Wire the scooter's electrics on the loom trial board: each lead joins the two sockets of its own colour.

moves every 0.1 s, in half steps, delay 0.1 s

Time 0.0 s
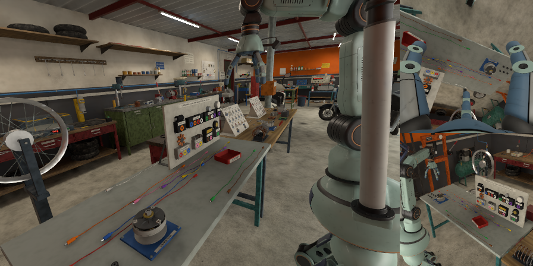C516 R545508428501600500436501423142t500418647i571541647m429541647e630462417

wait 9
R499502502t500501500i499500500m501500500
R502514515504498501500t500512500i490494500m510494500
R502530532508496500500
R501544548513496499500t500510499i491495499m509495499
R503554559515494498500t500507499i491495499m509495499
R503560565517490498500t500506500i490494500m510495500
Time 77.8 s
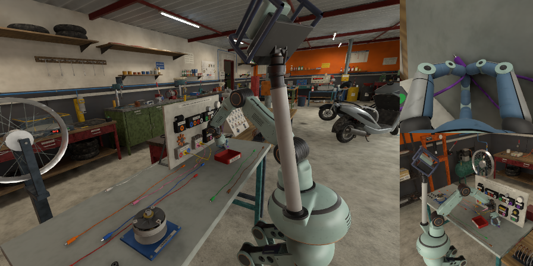C516 R545636589543580542443560444003t500491630i509502632m490504633e557531507

R500468500i494499497m507498495
R500466500
R500476500m507498496
hold
hold
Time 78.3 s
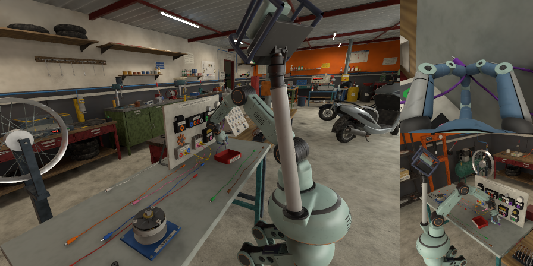C516 R545630589543580542443560444002t500491630i508502632m491503633e559528505

Ri494499497
R502498499
R515484490
R529466483502496501500
R539452486506486502500
R541446493509476505500
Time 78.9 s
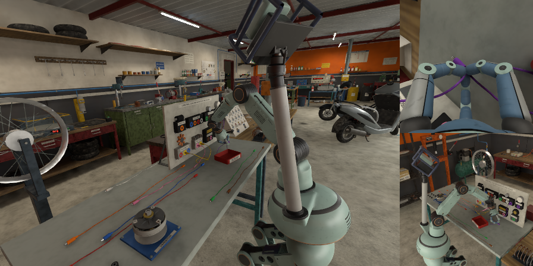C516 R549625587542580544444561443002t500491630i508502632m491503633e564521500

R532450503511470505500
R524456511513466506500
R519460515513466506500
R516460517513466506500
R513464520512466503500
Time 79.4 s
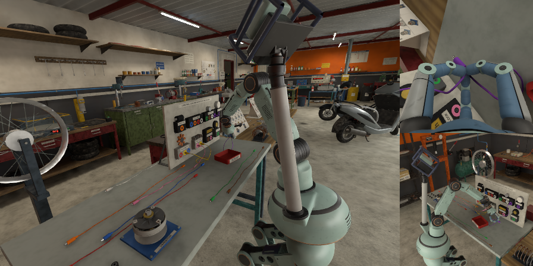C516 R556612590521575562459565436002t500491630i508503632m491503633e575510489

R513464522512464503500
R512464524511464505500
R510464525509464505500
R507466527510464503500
R507464529510464503500
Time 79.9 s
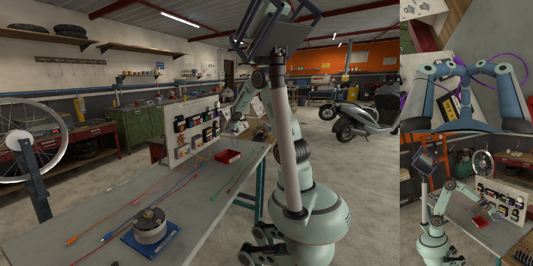C516 R558602596496569572479570431002t500491630i508503632m491503633e582506484

R509464529508464502500
R509464529508464500500
R505466528507464498500
R504466530505462497500
R504468530505462497500
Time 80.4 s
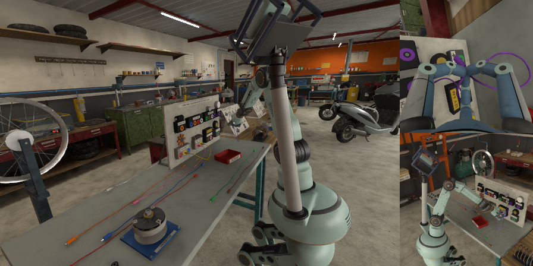C516 R559593604470565570503574433002t500491630i508503632m491503633e586506487

R504470530505464495500
R502470530504464495500t500501500
R500470529502464492500
R498472529502466492500
R498474531503464490500
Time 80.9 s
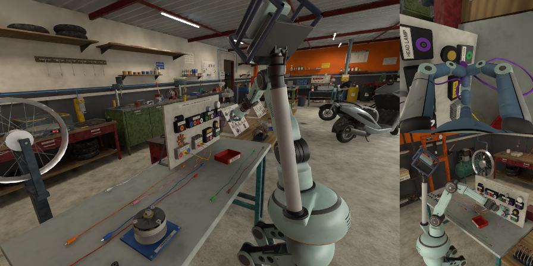C516 R559585612451565558529575440002t500491630i507503632m491503633e589510496

R495476532503464488500
R491476535503466488500
R482476536504468486500
R475482537504472486500
R466492534502482492500
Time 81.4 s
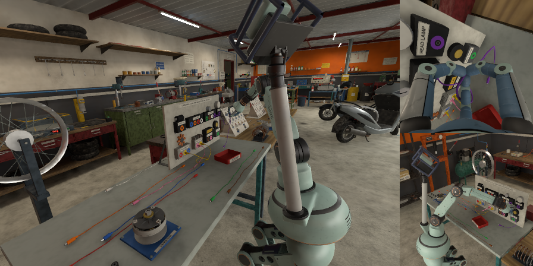C516 R555578621443571541557570457002t500491630i507503632m491503633e591518509

R462500531501492496500
R474502518
hold
R500500500501500502500
hold
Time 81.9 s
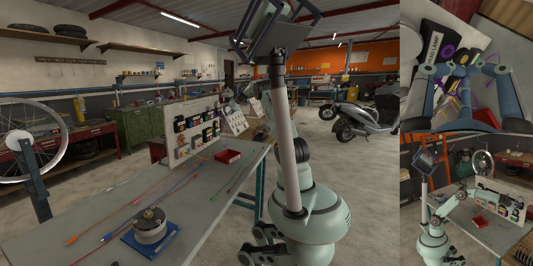C516 R550578625443572539559570460001t500491630i507503632m491503633e590523514

R500500500
hold
R501498496501498498500
R509498484502492494500t500498501i498500498m504500497
R517496467503484490500t500493502i504504500m497503499
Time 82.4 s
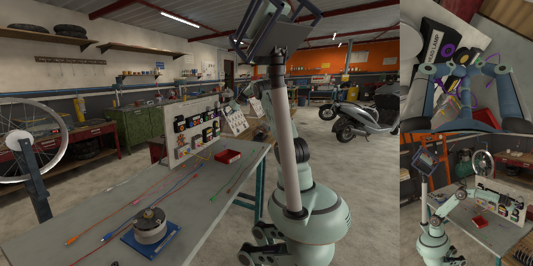C516 R551578624442572538561569462002t500491630i507503632m491503633e590522513

R526494449502476486500t500490502i509506500m493506499
R531494440503472482500i509506501m492506500
R532494436503468480500
R533494432501466482500
R535494431501464482500m499500500
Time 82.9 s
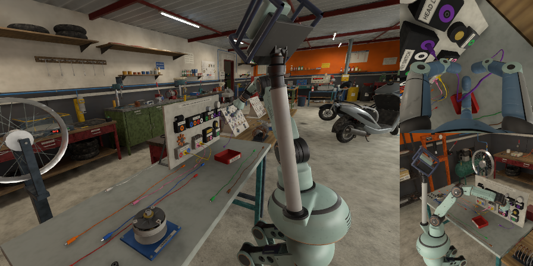C516 R559576607445580526579559483022t500481632i517509633m483510633e592515505

R535494431500464484500
R535494433500466485500
R535494433500466485500
R528496441499470489500
R522496456498476491500
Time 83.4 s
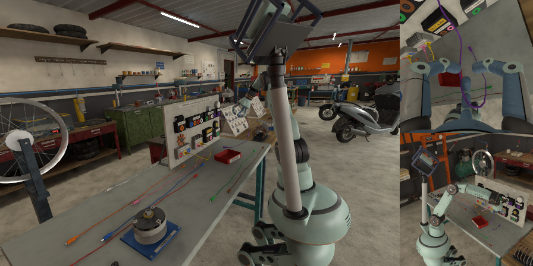C516 R569575589450586510587549510023t500481632i517509633m483509633e593509496

R513498476497486495500
hold
hold
R500500500
hold
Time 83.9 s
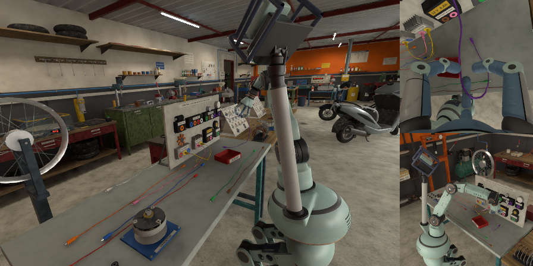C516 R570575586451587506587547515023t500481632i517509633m483509633e593509495

hold
B500499500
B500494500
B501486500
B501479500
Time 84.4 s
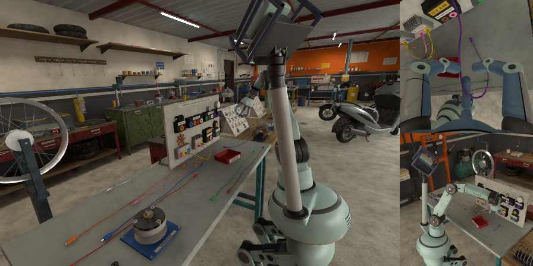C516 R572574588452587507587547515023t500481632i517509633m483509633e594509498

B502473500
B502470500
B502469499
B502470499
B502473500
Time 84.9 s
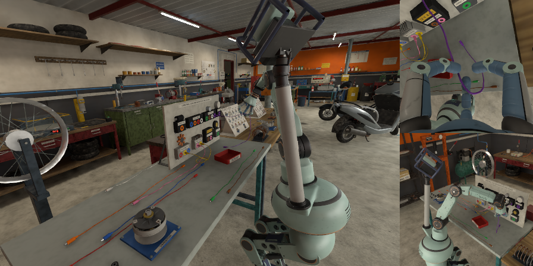C516 R582575601451587506587547515023t500481632i517509633m483509633e604509511

B502478500
Rm501500500 B501485500
B501493500
hold
hold
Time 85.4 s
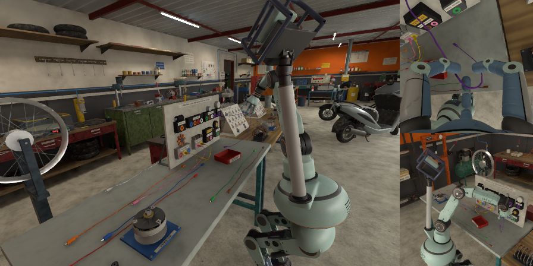C516 R586575607451587506587547515022t500481632i517509633m484509633e608509516

hold
hold
hold
R497508495498492499500
R495516488497484497500
R492522483497476497500
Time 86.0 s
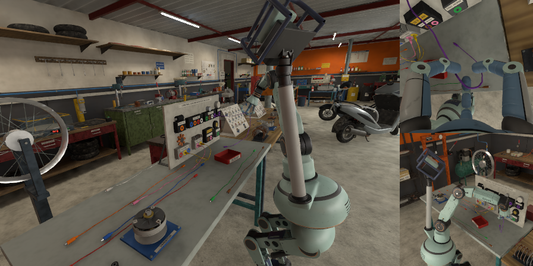C516 R585576606452587504586547518022t500481632i517509633m484509633e608509517

R489526480495470496500
R487530478495466496500
R485534477494466498500
R485534477492466500500
R485536479492464500500
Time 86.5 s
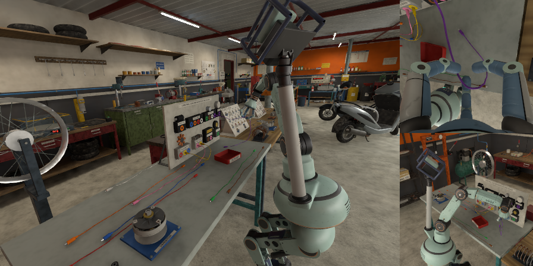C516 R582584599455588486579547540022t500481632i517509633m484509633e607513523

R482538481492464500500
R480538482491466502500
R479540484489466501500
R478540488491466502500
R472546490491466504500
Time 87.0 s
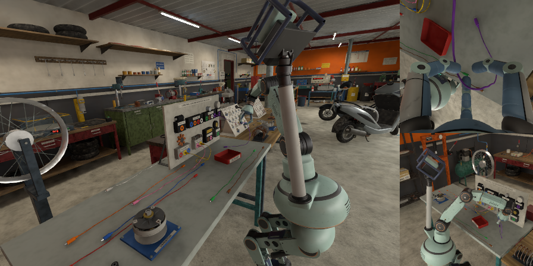C516 R577594594463586464561552560022t500481632i517509633m484509633e603520532

R466550495491466504500
R456560502491466504500
R445568510493468504500
R437572520495474505500
R431572525495480505500
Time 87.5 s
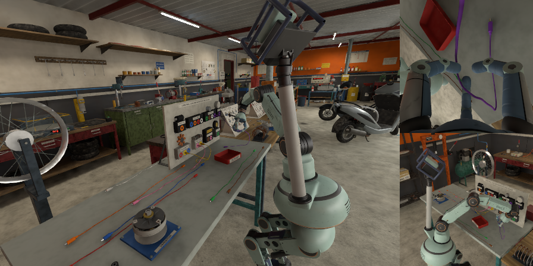C516 R566610594473581448539559571022t500481632i517509633m484509633e595537545

R430566529497488503500
R434556530499494502500
R446544525502498501500
R457534519
R478516511
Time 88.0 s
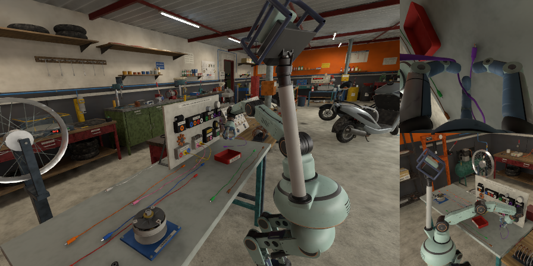C516 R549625601477580444532560573022t500481632i517509633m484509633e587559554

R493506504501502502500
hold
R502500501t500500501
hold
hold
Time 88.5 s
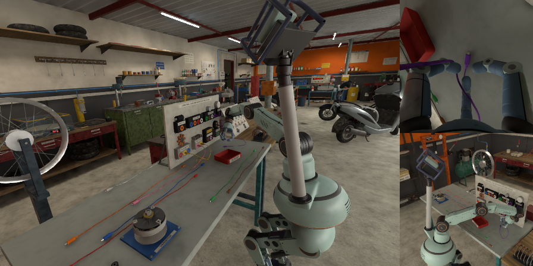C516 R547627602476580445531560573022t500481633i517509633m484509633e587559555

R513482491498506499500
R525462484498512499500
R537444477498520499500
R543434470498524499500t500500499
R545434471500528500500
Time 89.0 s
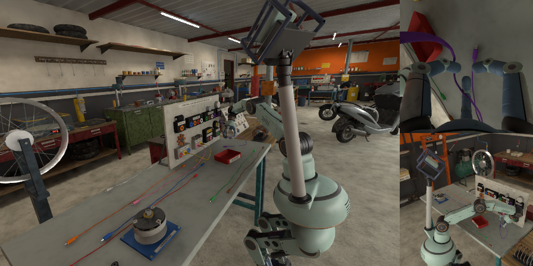C516 R553618598470579447540561568022t500481633i517509633m484509633e593542548

R543442472502532501500
R535456476503534503500
R526470480503534503500
R518484486502534501500
R510496492502534501500
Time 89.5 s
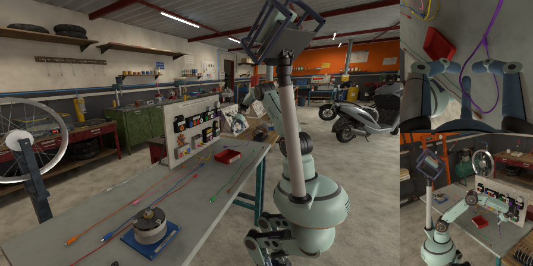C516 R562605591453580462560561552022t500481632i517509633m484509633e600523534

R503508497501534502500
R500516500501534502500
R495526503502534501500
R488534505500534500500
R481544509498534499500
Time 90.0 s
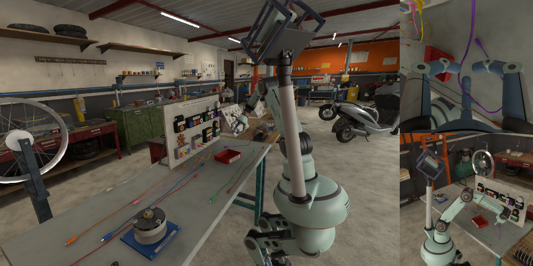C516 R561611592442579480573561531022t500481632i517509633m484509633e601518528

R480550513498534499500
R478554513498534499500
R478550511497530497500
R481542509497524497500
R485532508499518498500
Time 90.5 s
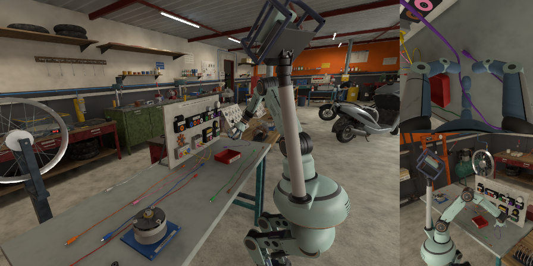C516 R556623595440580494579560508022t500481632i517509633m484509633e598520530

R493518504500510500500
hold
hold
Rt500501500
R498502499500498500500
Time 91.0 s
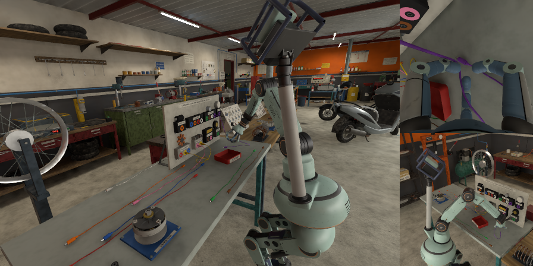C516 R554626596440580498580560503023t500480633i517509633m484509633e598520530

R487516494500486500500
R476530489500472500500
R473534486500466500500
R475534487500468500500
R484530491500480500500t500501500
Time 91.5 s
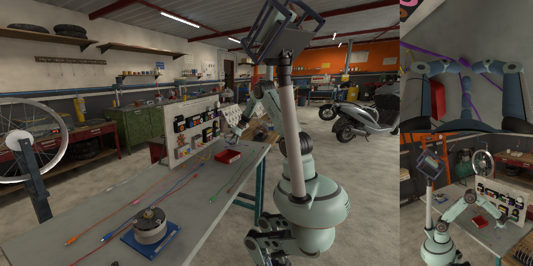C516 R550632593442580486578560519022t500481633i517509633m484509633e595527537

R493524496
R498518499
R500514500
R500508500
Ri499500500
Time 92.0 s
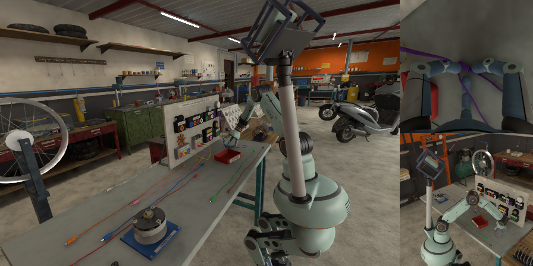C516 R548637593442580482576560524022t500481633i517509633m484508632e594529539

hold
Rm500502501
hold
Rt500505500i495498500m504499501
R498506499
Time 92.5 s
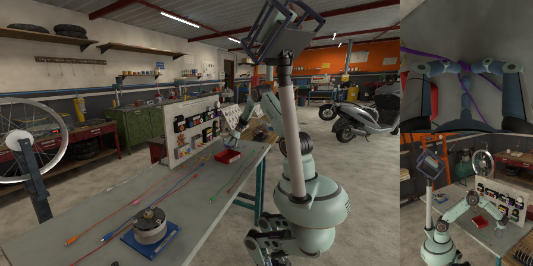C516 R548637593442580482576560524020t500482633i516509633m484508633e594529539

R498508499t500505500i495498500m505499500
Rt500505500i495498500m505499500
Ri496498500m505499500
R498508499t500505500i495498500m505499500
Rt500501499i498499499m503500499
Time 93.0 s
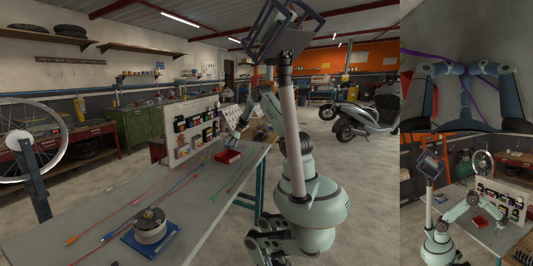C516 R548637593443580482576560524009t500487633i510505633m488505633e594529539

Rt500504497i495498496m506498496
Rt500505497m507498496
Ri494498496
hold
R498504499
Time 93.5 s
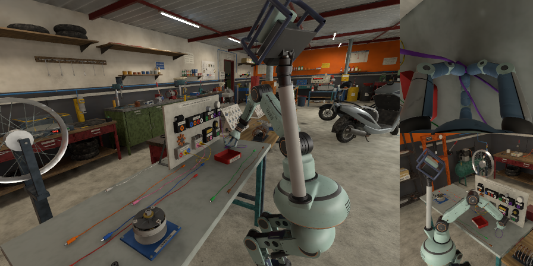C516 R548637593442580482576560524006t500489631i510505633m489504633e594530539

R498498499
R498490499
R498478499i494497496m506498496
R500468500t500502499m507497495
R500464500t500503499i493497495m507497495
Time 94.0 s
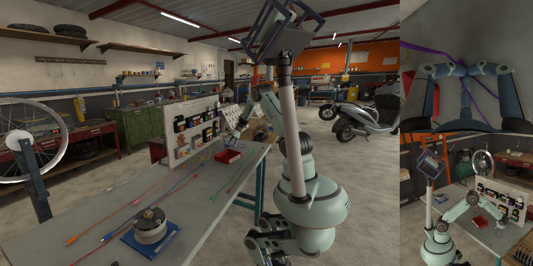C516 R548634593442580482576560523003t500492630i509504632m491504632e594527537

R500476500i492497495m508497495
R500492500i491497494m509497494
Rt500503498i490496493m510496493
Rt500504498
R502498499i489495492m511495492
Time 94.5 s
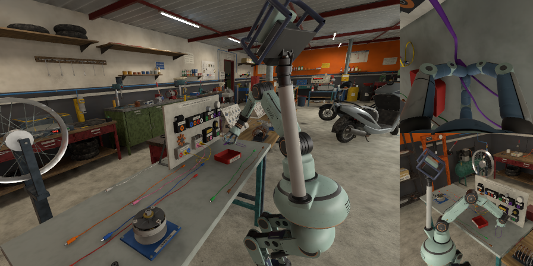C516 R548630593442580482576560523002t500493630i509503632m491504632e595526535

R515486492t500505498
R528470483
R542454476499504498500
R552444475499510498500
R557440480499520498500t500505497i488495491m512495491
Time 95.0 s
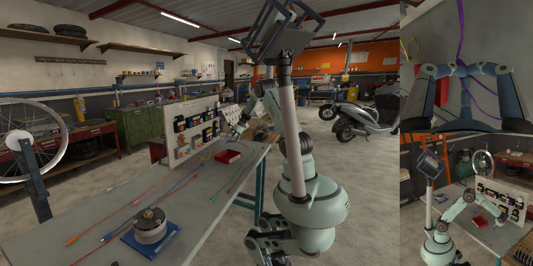C516 R555622589443580484577560521001t500493630i509503633m491504633e599518528

R556440491499528498500
R542444507499532498500
R523446523500534500500
R511444536504534501500
R503442542505534504500
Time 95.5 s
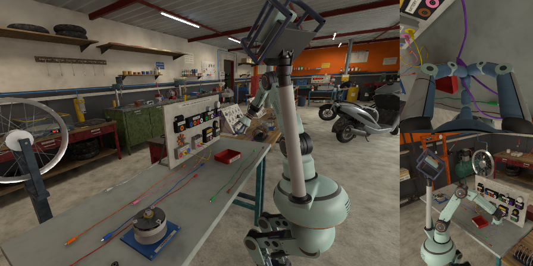C516 R566606591441581501581559499001t500494630i509504633m491504633e603509515

R495440548505534505500
R490438553504534507500
R486436558504532509500
R481436561504532509500
R474440564505532512500
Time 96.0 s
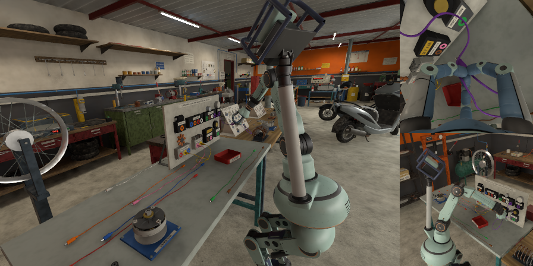C516 R564589606440577522573564476001t500494630i509504633m491504633e603507511

R468444566505530514500
R460458564503522513500
R453470558501516511500
R452488545502510507500
R459498530
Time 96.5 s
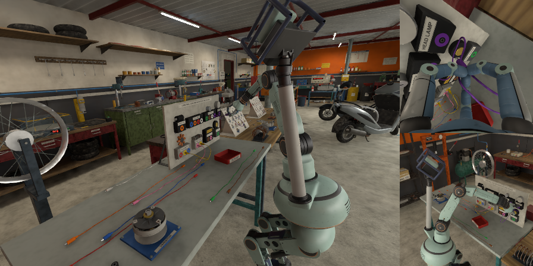C516 R553577623439570537560571463001t500494630i509504633m491504633e600510517

R475502514t500504498i489495493m511495493
R495502505t500502499i491496494m509496494
hold
Rt500503498i490496493
Rm510496493
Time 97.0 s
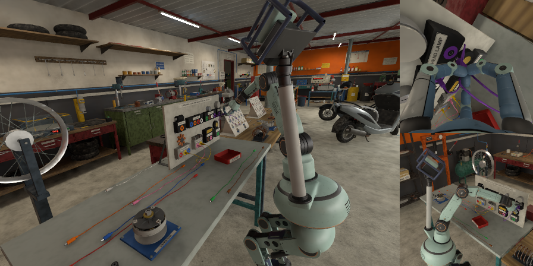C516 R549578627439570538559572463001t500493631i509503633m491504633e600512519

hold
Rt500504498
R498498499i489496493
R495498503502500501500i489495492m511495492
R493496504503500503500t500504497
R492496506i488495492
